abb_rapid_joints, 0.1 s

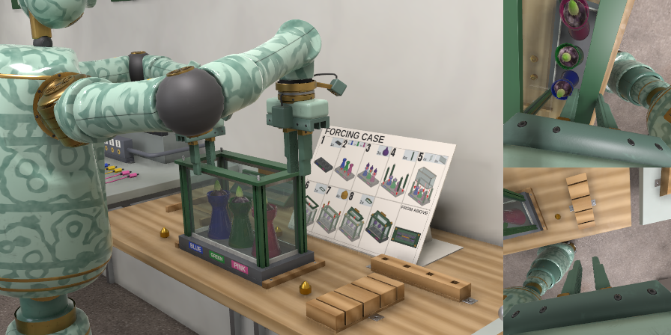R joints 125 78 -106 112 -123 123 -20, 400 -407 318, 0 0 -100, 20 -98 0, 20. L joints 99 20 -93 109 122 -103 42, 405 27 228, 1 -4 -100, -98 -20 -1, 29. Torso joints 340. Base. Camera -182 -1353 600, 45 86 -24, 88 -47 -5
T_ROB_R: MoveAbsJ [124.9,77.8,-105.6,111.9,-123.0,123.0,-20.0], vmax, fine, tool0;
T_ROB_R: g_MoveTo 20.4;
T_ROB_L: MoveAbsJ [98.7,20.3,-92.5,109.0,122.4,-102.8,42.2], vmax, fine, tool0;
T_ROB_L: g_MoveTo 29.5;
Set_torso [339.7];
Set_base [0.0,0.0,0.0];

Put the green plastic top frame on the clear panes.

T_ROB_L: MoveAbsJ [98.6,20.3,-92.6,108.8,122.3,-102.8,42.1], vmax, fine, tool0;
T_ROB_L: g_MoveTo 46.5;
Set_base [-0.1,0.1,0.0];
